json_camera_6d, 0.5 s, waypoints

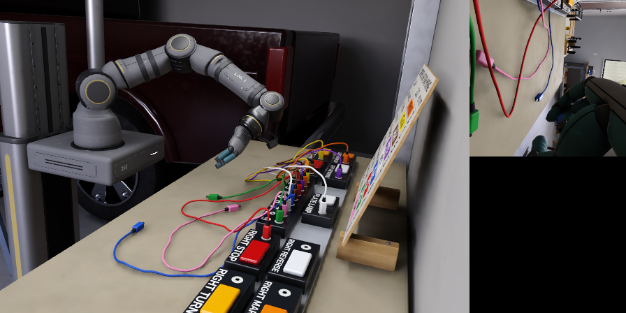R -46 23 1055, -72 64 27, -15 24 -96, 11, tips 14 22 90, 14 56 91, 6 36 62. Base. Camera 432, 6 -95 -29
{"arm": {"position": [-0.046, 0.023, 1.055], "rotation": [0.677, 0.732, 0.072, -0.154, 0.237, -0.959], "gripper": 0.011, "thumb": [0.014, 0.022, 0.090], "index": [0.014, 0.056, 0.091], "middle": [0.006, 0.036, 0.062]}, "base": [0.000, 0.000, 0.000]}

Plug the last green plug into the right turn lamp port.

{"arm": {"position": [-0.051, 0.077, 1.080], "rotation": [0.639, 0.763, 0.099, -0.188, 0.280, -0.942], "gripper": 0.011, "thumb": [0.014, 0.023, 0.090], "index": [0.014, 0.056, 0.091], "middle": [0.006, 0.037, 0.062]}, "base": [0.000, 0.000, 0.000]}
